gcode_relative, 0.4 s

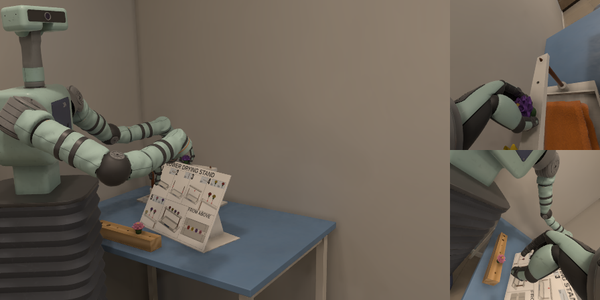R 350 26 306, -18 20 -96, -52 81 26, 15, tips 13 20 104, 13 59 105, 6 36 62. L 427 669 208, 3 -2 -100, -99 -12 -2, 20, tips 13 -20 104, 20 -54 105, 5 -52 105. Base. Camera 551 -1570 746, 3 98 -21, 100 -3 -2

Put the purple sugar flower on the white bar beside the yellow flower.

T2 G91 G1 X0.5 Y0.4 Z0.4 A0.0 B0.0 C0.0 S17.0
T2 M100 (thumb) -0.3 3.2 0.5
T2 M100 (index) 0.4 -1.6 0.5
